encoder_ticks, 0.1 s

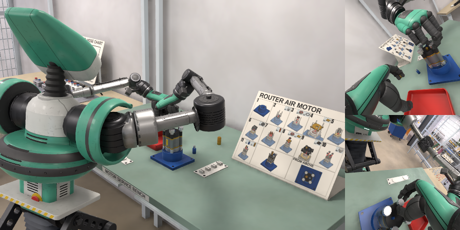R joints 107 48 -94 90 130 -80 -69, 478 -129 150, -1 -1 -100, -33 94 0, 15, tips 15 32 124, 24 62 125, 6 62 125, -10 40 65, -21 39 58. L joints 85 17 -70 56 116 -60 -58, 622 -52 120, 5 -34 -94, -12 93 -34, 68, tips 15 -5 125, 24 -88 125, 6 -88 125, -10 -40 66, -22 -39 60. Torso joints 228. Base. Camera -747 -883 722, 81 48 -34, 51 -86 1
3266,2595,982,3074,3531,1143,1260,15,15,32,124,24,62,125,6,62,125,-10,40,65,-21,39,58,3019,2245,1256,2689,3364,1371,1391,68,15,-5,125,24,-88,125,6,-88,125,-10,-40,66,-22,-39,60,228,0,0,2048

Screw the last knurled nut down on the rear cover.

3263,2596,981,3076,3530,1146,1259,12,16,38,122,23,59,124,6,60,124,-10,40,66,-20,39,59,3019,2244,1256,2687,3364,1371,1391,68,15,-4,125,24,-88,125,6,-88,125,-10,-40,66,-21,-39,60,228,0,0,2048
